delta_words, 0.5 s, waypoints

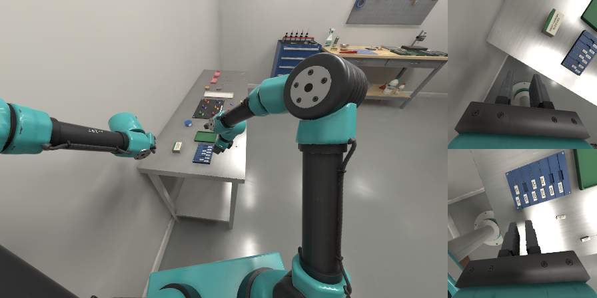R -36 543 545, -42 90 11, 25 0 97, 14. L -332 464 466, -10 91 40, 97 0 23, 30. Camera 654, 0 70 71, 100 0 0

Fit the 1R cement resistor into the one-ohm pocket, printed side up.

R right 35 up 9 near 6 cw 3 L right 0 tipaway 0
